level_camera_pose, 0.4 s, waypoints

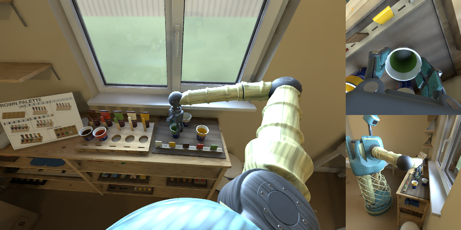R 20 653 597, 1 100 0, -61 0 80, 71. Base. Head -37 42. Camera 743, 0 67 74, 100 0 0
R505663399501600500439500580071 B500500500 E500500

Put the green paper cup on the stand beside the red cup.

R498641398501600500439500580071
